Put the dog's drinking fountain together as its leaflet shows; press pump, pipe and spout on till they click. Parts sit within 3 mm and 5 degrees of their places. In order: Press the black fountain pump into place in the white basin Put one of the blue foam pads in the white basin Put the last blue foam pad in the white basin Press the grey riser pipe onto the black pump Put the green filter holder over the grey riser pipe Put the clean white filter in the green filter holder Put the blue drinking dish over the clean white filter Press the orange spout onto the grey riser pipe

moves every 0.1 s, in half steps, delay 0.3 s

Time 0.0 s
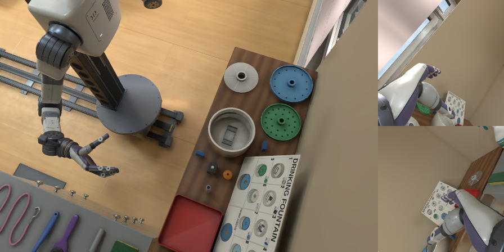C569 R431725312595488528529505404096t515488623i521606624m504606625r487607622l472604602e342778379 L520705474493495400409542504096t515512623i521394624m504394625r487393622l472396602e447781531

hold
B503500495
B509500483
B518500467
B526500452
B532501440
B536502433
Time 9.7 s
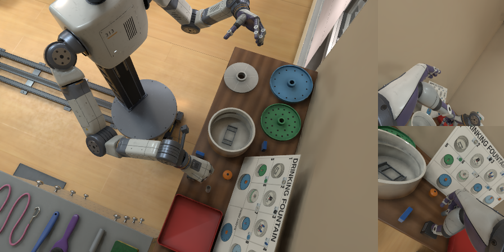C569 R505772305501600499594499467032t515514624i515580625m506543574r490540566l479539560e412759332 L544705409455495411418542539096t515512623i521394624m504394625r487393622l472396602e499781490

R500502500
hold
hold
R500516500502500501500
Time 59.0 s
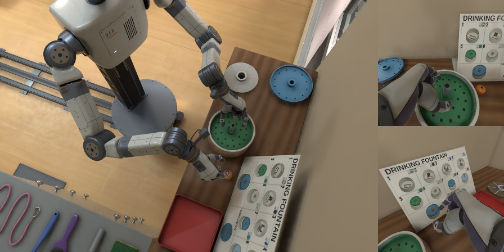C569 R528751305563575521532500405019t516523624i515570626m506543574r490540566l478539560e414750326 L541759353495581442400500510042t515492624i515414625m506456574r490460566l478461560e519766456

L521532601e497504618
L523532599e490498621
L521534601e482492622
L521534601e478482624
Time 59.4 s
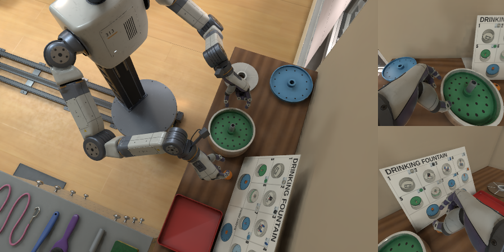C569 R528751305563575521532500405019t516523624i515570626m506543574r490540566l478539560e414750326 L545762374495581442400500510042t515492624i515414625m506456574r490460566l478461560e520768479

L523534602499500502500
L523532599
L521534595
L520536590
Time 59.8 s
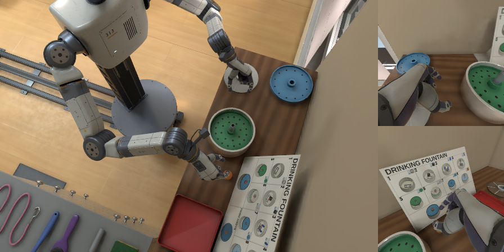C569 R528751305563575521532500405019t516523624i515570626m506543574r490540566l478539560e414750326 L550768393494581442400500510042t515492624i515414625m506456574r490460566l478461560e517766498

L516538570
L511538550
L505526523
hold
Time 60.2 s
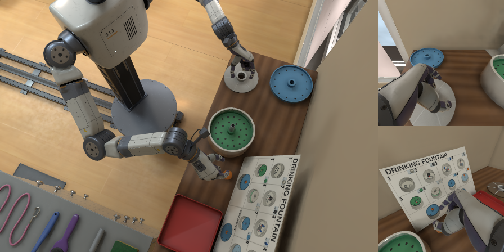C569 R528751305563575521532500405019t516523624i515570626m506543574r490540566l478539560e414750326 L554775413494581441400499510042t515492624i515414625m506456574r490460566l478461560e510758521

L500502500
L500500500
hold
L500510500
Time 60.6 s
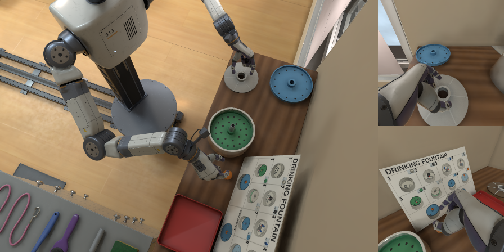C569 R528751305563575521532500405019t516523624i515570626m506543574r490540566l478539560e414750326 L556780419494581441400499510042t515492624i515414625m506456574r490460566l478461560e506756528

L500530500
L500540500e487510501
L500536500
L500524500
L500512500
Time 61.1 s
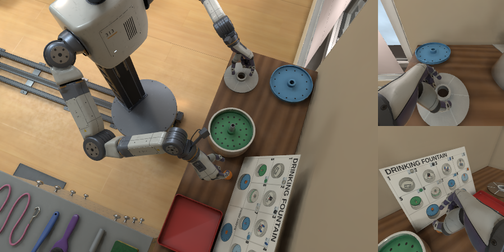C569 R528751305563575521532500405019t516523624i515570626m506543574r490540566l478539560e414750326 L556784419494581441400499510042t515492624i515414625m506456574r490460566l478461560e505757528

L500502500
hold
hold
Lt500488500i500512500
hold
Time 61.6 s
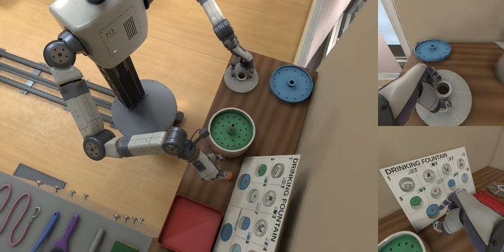C569 R528751305563575521532500405019t516523624i515570626m506543574r490540566l478539560e414750326 L556788419494581441400500510042t515492624i515414625m506456574r490460566l478461560e503758527

Lt499489500i499512500
Lt500499500i500502500
L500492500t500493499i501508499m501500498r500500498l501499498
L500474500t501487498i502514497m501500497r500500497
L500446493t501485497i501515497m500500497l501499497
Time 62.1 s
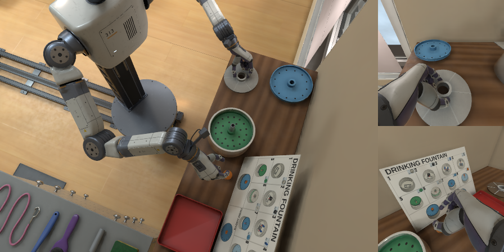C569 R528751305563575521532500405019t516523624i515570626m506543574r490540566l478539560e414750326 L556788419494581441400500510028t515483624i515424626m506456574r490460566l478461560e503758527

L497422483t501482497i501518497m500500497r500500497
L496428482m500500497r500500497l501500498
L497462490m500500497l500500498
Li502517496m500500497r500500497l500500498
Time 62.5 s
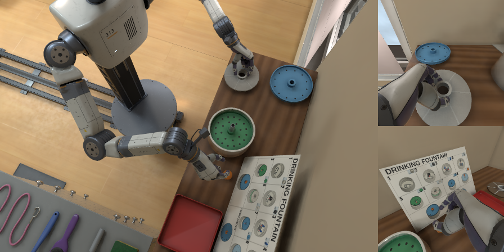C569 R528751305563575521532500405019t516523624i515570626m506543574r490540566l478539560e414750326 L556781419494581441400499509026t515482624i515426625m506456571r490460563l479460557e505757527

Lt501488498i502512498m500500497l500500498
Lt500492499i501507499m500500497r500499497l500499498
L499496494m500500497l500499498
L492480463m500499498r500499498l500499498
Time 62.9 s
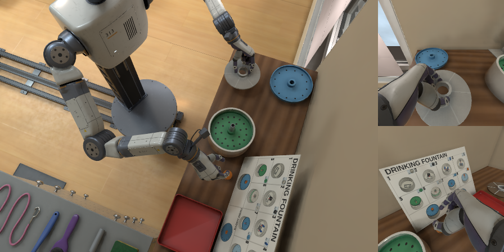C569 R528751305563575521532500405019t516523624i515570626m506543574r490540566l478539560e414750326 L555774417494581442400499510026t515482624i515426626m506456567r490460560l479460554e510755525

L485462428t501490498i501510498m500499498r500499499
L479448405t501488498i501512498r500499499l500499499
L479446399t501487498i501513498r500499499
L477444398498502499500t501485497i501515497r500499499
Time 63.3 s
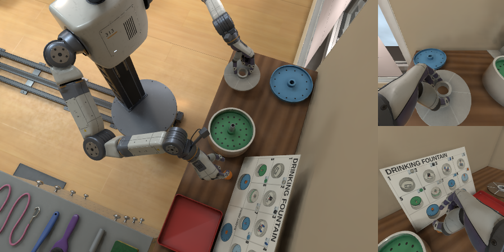C569 R528750305563575521532500405019t516523624i515570626m506543574r490540566l478539560e414750326 L554771412494581441400499510027t515482624i515425626m506456564r490459557l478459552e511756522

L476444399t501483497i502516496
L476444399t501482497i502517496
L477444398e529490369
L477446398e524480373
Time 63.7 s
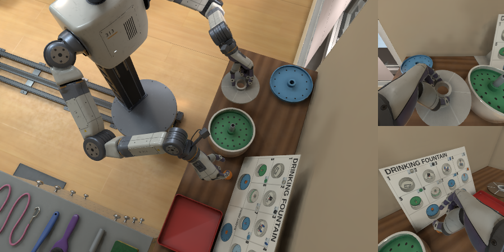C569 R528751305563575521532500405019t516523624i515570626m506543574r490540566l478539560e414750326 L549760391494580441401500510026t515482624i514426625m506455563r490457556l478458551e520763498

L479446399e515474376
L477452398e504472380
L476468399498500499500e495474396
L479514412e484492430
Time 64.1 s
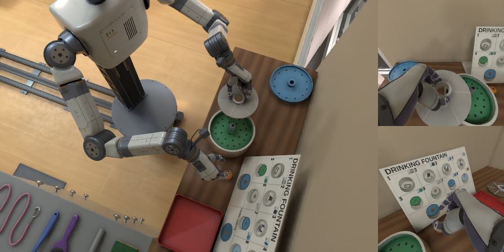C569 R528751305563575521532500405019t516523624i515570626m506543574r490540566l478539560e414750326 L544747368494580441401500510026t515482624i514426625m506455563r490457556l478458551e526761464

L485558431
L492582463
L498580489
L502566501
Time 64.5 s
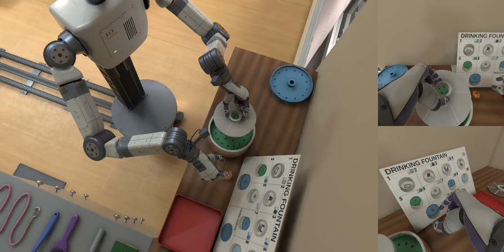C569 R528751305563575521532500405019t516523624i515570626m506543574r490540566l478539560e414750326 L540747351494580441401500510026t515482624i514426625m506455563r490457556l478458551e525758450

L500550503
L499528502
hold
hold
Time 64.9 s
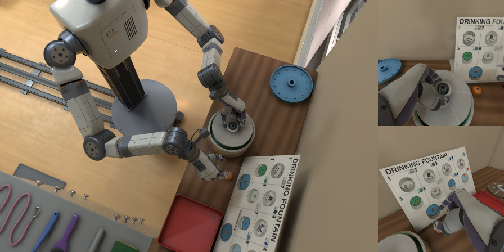C569 R528751305563575521532500405019t516523624i515570626m506543574r490540566l478539560e414750326 L539762348494580440401500510026t515482624i514426625m506455563r490457556l478458551e519765452

hold
L503504500499500502500
L503506500
L503510500499500502500
L502510501
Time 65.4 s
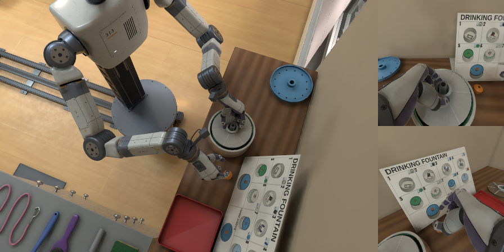C569 R528751305563575521532500405019t516523624i515570626m506543574r490540566l478539560e414750326 L539764348494580440401500510026t515482624i514426625m506455563r490457556l478458551e519765453

L500510500e503500507
L500508500
hold
L500502500
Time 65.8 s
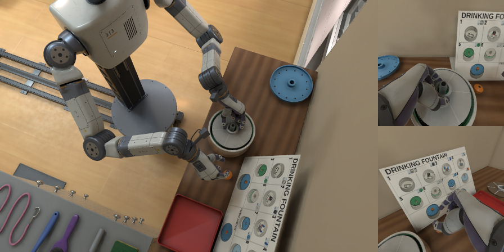C569 R528751305563575521532500405019t516523624i515570626m506543574r490540566l478539560e414750326 L539766348493580440401499510026t515482624i514426625m506455563r490457556l478458551e518766453

hold
hold
L500510500
L500520500
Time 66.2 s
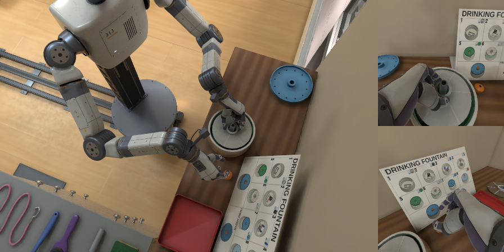C569 R528751305563575521532500405019t516523624i515570626m506543574r490540566l478539560e414750326 L539767348493580440401499510026t515482624i514426625m506455563r490457556l478458551e519766454

L499524502
L499518502
L500510500t500482497i503517497
hold
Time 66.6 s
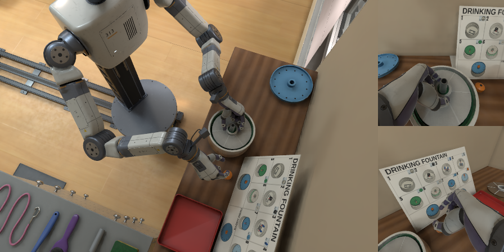C569 R528751305563575521532500405019t516523624i515570626m506543574r490540566l478539560e414750326 L539770348493580440401499510026t515482624i514426625m506455563r490457556l478458551e518767455

hold
hold
Lt499487498i501513498
Lt500496499i500504499
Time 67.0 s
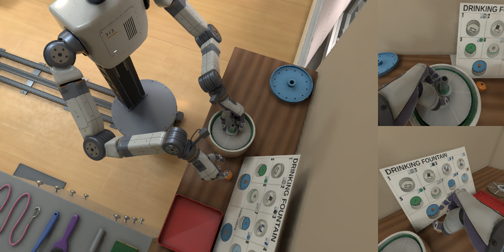C569 R528751305563575521532500405019t516523624i515570626m506543574r490540566l478539560e414750326 L539771348493579440401499510026t515482624i516426625m506455563r490457556l478458551e517767456

Lt500501500i500499500
Lt500503500i500497500
Lt500505500i500495500
Lt500509500i500490500m500501505r500501502l501502503
Lt500510500i500489500m500502507r500502506l500501503
Lt499508500i499491500m500502507r500500505l501502505
Lt499501500i499495499m500500506r500501503l500501503
Lt499497500i499499500m500499505r500501505l501501505
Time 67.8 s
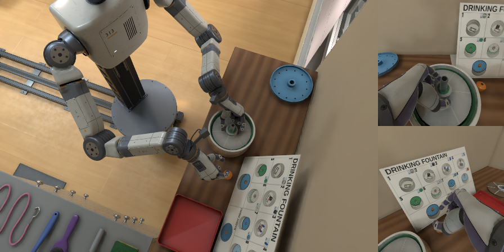C569 R528751305563575521532500405019t516523624i515570626m506543574r490540566l478539560e414750326 L539771348493580440401499510038t516490624i516418626m506456566r490458557l478459553e517767456

Lt500490500i500508500m500499502r500501503l501500502
Lt500484499i501516500m500500497r500500499l501500499
Lt500482498i501519499
Lt500490499i501511499m500500497r500500497l500500498
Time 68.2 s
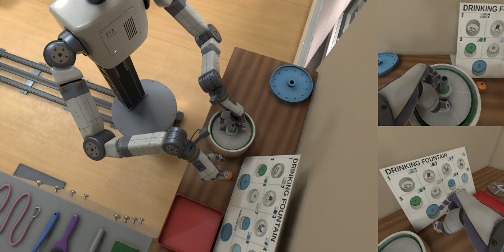C569 R528751305563575521532500405019t516523624i515570626m506543574r490540566l478539560e414750326 L539771348493580440401499510043t515493624i515411625m506457574r490460564l479461558e517768456

L500496500t500490499i500508499m500500497r500500497l500500498
L500476500t500493499i500505499m500500497l500500498
L503450500t500495500i500503500m500500497r500500497l500499498
L508422506498498499500t500497500i500502500m500499498r499499499e522472479
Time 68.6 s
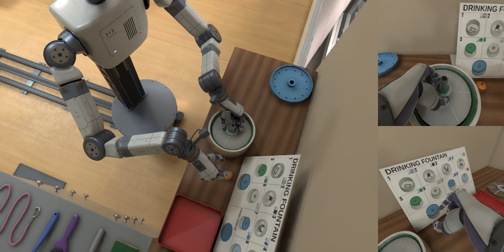C569 R528751305563575521532500405019t516523624i515570626m506543574r490540566l478539560e414750326 L539771348493580440401499510026t516482624i516424625m506457570r490460562l479460556e517768456

L518408516498494499500t500498500i500501500m500499500e530464482
L541424536500494500500t500499500i500501500m500500502r500499502l500500501
L564456558500492500500m500500503r500500503l501501502
L579492571500492500500t500505500i500495500m500500506l500501502
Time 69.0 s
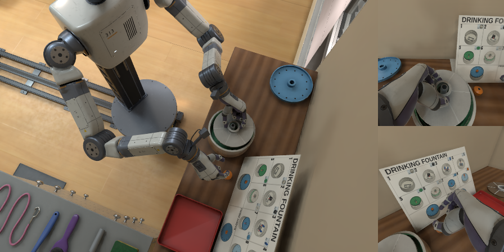C569 R528751305563575521532500405019t516523624i515570626m506543574r490540566l478539560e414750326 L540759348494579439400500509027t515482624i515423625m506456566r490459559l478460554e520765453

L581518572499492502500t500510500i500491500m500500506r500500502
L581530570500492500500r500500502l500500502e512502577
L579534568498492499500r500500502e509500577
L579534571498492499500r500500502e506498575
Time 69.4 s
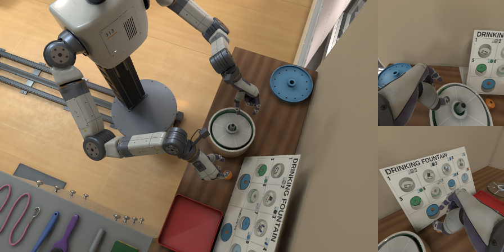C569 R528751305563575521532500405019t516523624i515570626m506543574r490540566l478539560e414750326 L554752360497579439400500504030t515484625i515421625m506456571r490459562l478460556e525760458

L581534572500492500500r500500502l500500502
L581532572500492500500r500500502
L579534571498492499500
L579534571498492499500r500501501l501500501
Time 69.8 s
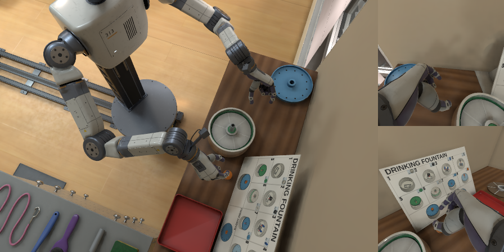C569 R528751305563575521532500405019t516523624i515570626m506543574r490540566l478539560e414750326 L573760376501579438400500498040t515491624i515415625m506456574r490459564l478460558e527760477

L581534570498492499500e501488550
L581532570500490500500e502484546
L578534570500490500500
L578534570500492500500
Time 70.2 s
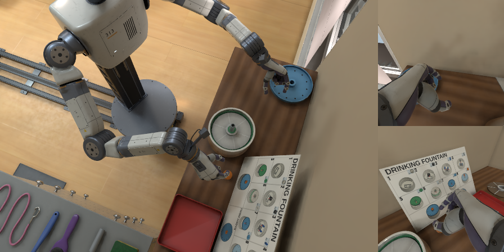C569 R528751305563575521532500405019t516523624i515570626m506543574r490540566l478539560e414750326 L588766389504578438400500493040t515491624i515415625m506456574r490460566l479461559e527760486

L571538565498492499500
L557538551498492499500
L539540535
L520526517
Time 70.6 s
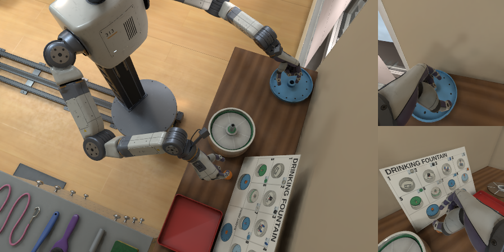C569 R528751305563575521532500405019t516523624i515570626m506543574r490540566l478539560e414750326 L604773403508578438401500487040t515491624i515415625m506456574r490460566l479460560e527757494

hold
L500500500
L498500499500498500500
L500500500
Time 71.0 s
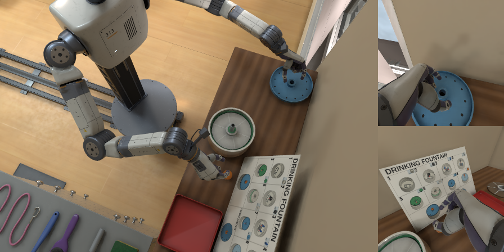C569 R528751305563575521532500405019t516523624i515570626m506543574r490540566l478539560e414750326 L612779409510578438401500485040t515491624i515415625m506456574r490460566l479460560e527757496

hold
L500510500t500496500i500505500
L500530500
L498542499t500496500
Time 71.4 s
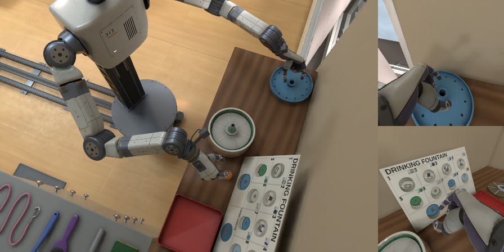C569 R528751305563575521532500405019t516523624i515570626m506543574r490540566l478539560e414750326 L612779409510578438401500484040t515491624i515415625m506456574r490460566l479460560e527757496

L500536500t500499500i500502500
L500524500t500493499i500507499m500500498r500499498l500500499
L500512500t500498500i500503500m500501500r500499500l500501500
Li500499500m500500501
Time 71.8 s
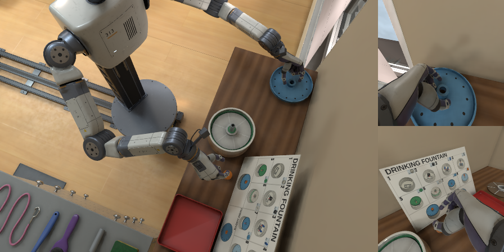C569 R528751305563575521532500405019t516523624i515570626m506543574r490540566l478539560e414750326 L611785409510578438401500484034t515487624i515420625m506456574r490460566l479460560e525759496

Lm500500501r500500501
Lt500501500
Lt500494500i500506500
Lt500488500i500512500
Lt500488500i500512500
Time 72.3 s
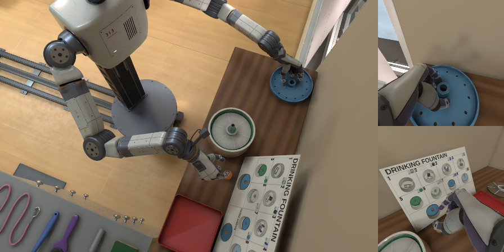C569 R528751305563575521532500405019t516523624i515570626m506543574r490540566l478539560e414750326 L612787409510578438401500484031t515485624i515422625m506456574r490459566l479461560e525760495

Lt500498500i500502500
Lt501494498i501506498m500500499r500500499l500499499
Lt501488497i502512497m500500497r500500497l501500497
Lt501484496i502516496l501500497
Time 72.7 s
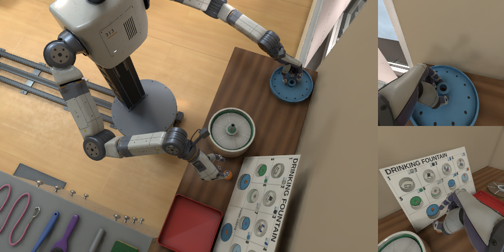C569 R528751305563575521532500405019t516523624i515570626m506543574r490540566l478539560e414750326 L612787409510578438401500484019t515477624i515430625m506456574r490459566l479461559e525760495

Li502515496m500500497r500500497l501499497
L497496498t501486497i501514497m500500497r500500497l501500497
L486488488500502500500t501491498i501508498m500500497r500500497l500500498
L471476475t501493499i501507499m500500497r500500497l500500498e502498501
L451460458500504500500i501507499m500500497r500500497l500500498
L438446446501506498500t501492499i501508499m500500497l500499498
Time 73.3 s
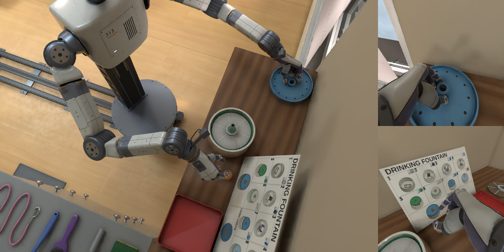C569 R528751305563575521532500405019t516523624i515570626m506543574r490540566l478539560e414750326 L611787409510578438401500484018t515477624i515431625m507456570r490460561l479461555e525760495

L429442437500508500500t501490498i501510498m500500497r500499498
L431444439500508500500t501488498i501512497m500500497l500499499
L455464460t502487497i502514496m500499498r499499499l500499499
L483486486t502485496i502515496r499499499
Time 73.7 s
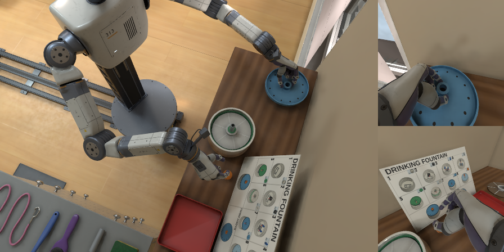C569 R528751305563575521532500405019t516523624i515570626m506543574r490540566l478539560e414750326 L602780401509578438401500486018t515477624i515430626m507456566r491460559l479460553e525760494

Lt502483496i502516496m500499499l500499499
Lr500499499
Lr500499499
L485488487500502500500
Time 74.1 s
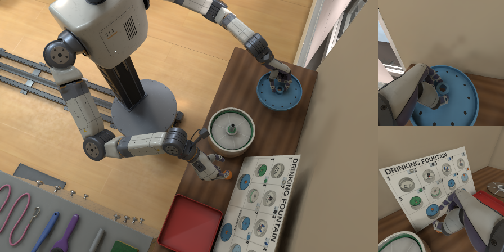C569 R528751305563575521532500405019t516523624i515570626m506543574r490540566l478539560e414750326 L592772393507578438401500490018t515476624i516431625m507455563r490458557l478459552e525761490

L458470463500504500500
L434452441500508500500e507500463
L423446433500508500500e509498453
L419444430500508500500e509500445
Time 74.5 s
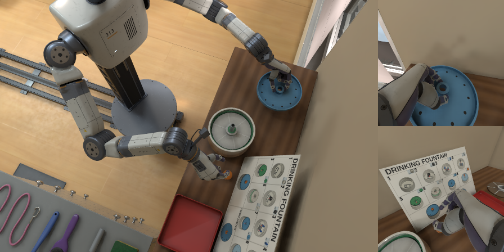C569 R528751305563575521532500405019t516523624i515570626m506543574r490540566l478539560e414750326 L591771391506578437400500490018t515476624i515431625m507455563r490457556l478458551e525761488

L419446430499508502500e506500436
R500500500 L424446431500508500500e505496430
L421444429500508500500e504492425
L421444432500508500500e503488424
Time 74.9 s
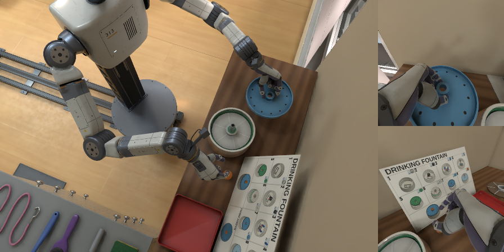C569 R528751305563575521532500405019t516523624i515570626m506543574r490540566l478539560e414750326 L576761379503578437400500495018t515476624i515431625m507455563r490457556l478458551e526761480

L421444432499510502500e501486420
L422450430499510502500e496484419
L419456428500508500500e491484415
L426480435500508500500e484490432
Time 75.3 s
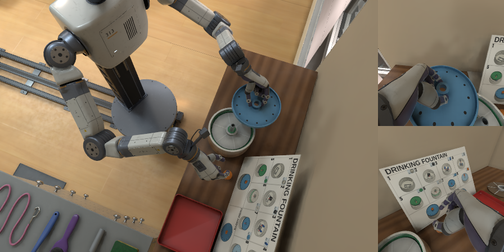C569 R528751305563575521532500405019t516523624i515570626m506543574r490540566l478539560e414750326 L560750365500577437400500501018t515476624i515431625m507455563r490457556l478458551e527760465

L445518453500506500500
L466544471499506502500
L488550489
L498536499500504500500
